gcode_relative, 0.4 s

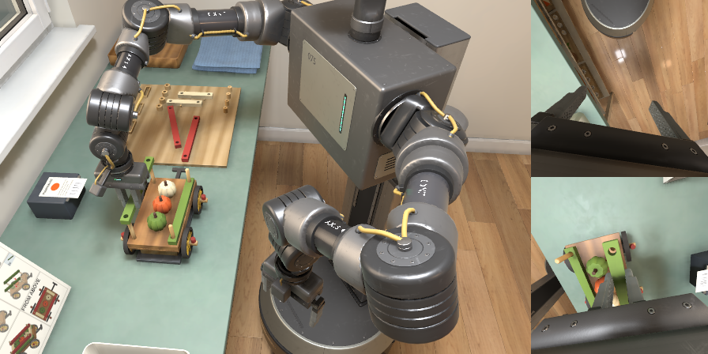R 595 -114 937, 0 0 -100, 86 -50 0, 21. L 365 298 939, 0 0 -100, -41 91 0, 110. Base. Camera 594 673 1761, -29 -63 -72, -90 43 0

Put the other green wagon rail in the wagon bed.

T1 G91 G1 X-0.1 Y-0.6 Z-5.4 A0.0 B0.0 C0.0 S0.0
